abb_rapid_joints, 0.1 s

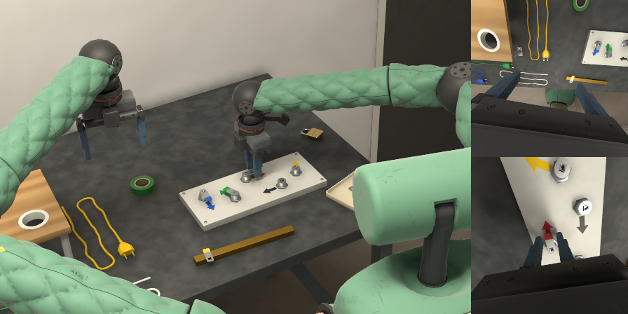R joints 99 19 -106 79 101 -79 139, 889 17 849, 0 -1 -100, -99 -16 0, 28. L joints 121 57 -105 101 108 -97 43, 753 368 1097, 0 0 -100, 0 -100 0, 110. Torso joints 531. Camera -665 493 2046, 78 -22 -58, -30 -95 -6
T_ROB_R: MoveAbsJ [99.3,18.8,-106.0,79.4,100.6,-78.8,139.1], vmax, fine, tool0;
T_ROB_R: g_MoveTo 27.8;
T_ROB_L: MoveAbsJ [120.6,56.9,-105.2,101.0,107.7,-97.2,43.0], vmax, fine, tool0;
T_ROB_L: g_MoveTo 110.0;
Set_torso [531.3];

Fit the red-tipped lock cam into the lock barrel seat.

T_ROB_R: MoveAbsJ [99.5,18.9,-105.8,79.4,100.7,-79.2,139.0], vmax, fine, tool0;
